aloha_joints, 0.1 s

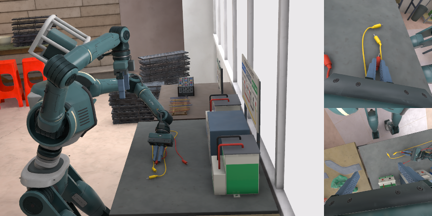R joints 154 36 -111 103 -37 100 -119, 320 -146 1215, 0 0 -100, 0 100 0, 110. L joints 82 49 -109 101 -51 45 -78, 401 93 818, -18 -69 -71, -97 25 1, 11. Torso joints 348. Base. Camera 571 -1661 1638, -7 95 -31, 100 6 -6
[1.433, 0.847, -1.905, 1.757, -0.894, 0.792, -1.363, 0.10, 2.695, 0.632, -1.942, 1.794, -0.649, 1.743, -2.072, 1.00, 0.348, 0.000, 0.000, 0.000]

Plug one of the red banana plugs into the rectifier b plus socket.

[1.432, 0.844, -1.907, 1.753, -0.902, 0.782, -1.362, 0.00, 2.693, 0.631, -1.942, 1.790, -0.650, 1.744, -2.074, 1.00, 0.348, 0.000, 0.000, 0.000]
